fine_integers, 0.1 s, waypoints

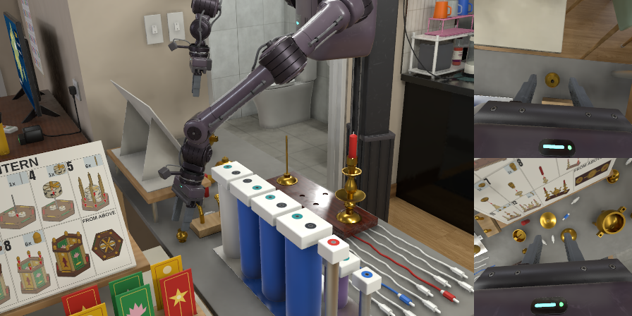R 489 -86 333, 17 0 -99, 0 -100 0, 38. L 591 304 64, 32 12 -94, 34 -94 0, 56. Base. Camera 590 1446 733, -14 -91 -39, -98 17 -5
48897,-8568,33295,-31263,10,-2702,3842,59076,30395,6360,-29887,-5263,-5265,5644,0,0,0

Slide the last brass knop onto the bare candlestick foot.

48886,-8586,33283,-31306,157,-2795,3842,59008,30388,3323,-29889,-5249,-5260,5644,0,0,1
